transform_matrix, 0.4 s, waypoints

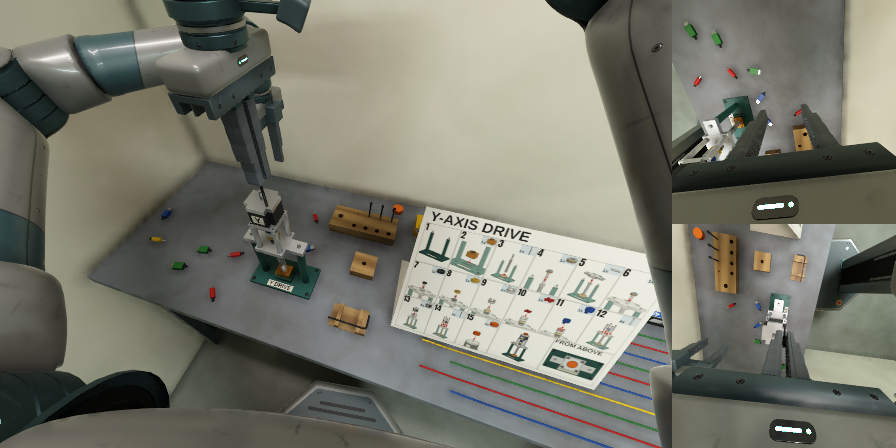R 411 177 1156, 0 0 -100, -99 16 0, 7. L 623 252 1006, -1 0 -100, 99 -16 0, 60. Base. Head 9 50. Camera 132 14 1397, 63 10 -77, 15 -99 0
right matrix: -0.158 -0.987 -0.005 0.411 -0.987 0.158 -0.001 0.177 0.002 0.005 -1.000 1.156; gripper: 0.007
left matrix: 0.162 0.987 -0.005 0.623 0.987 -0.162 -0.003 0.252 -0.004 -0.005 -1.000 1.006; gripper: 0.060
base: 0.000 0.000 0.000
head: 0.151 0.872

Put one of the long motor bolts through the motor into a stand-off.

right matrix: -0.157 -0.988 -0.006 0.409 -0.988 0.157 0.002 0.178 -0.001 0.006 -1.000 1.129
left matrix: 0.157 0.988 -0.005 0.624 0.988 -0.157 -0.001 0.252 -0.002 -0.005 -1.000 1.007
head: 0.151 0.870
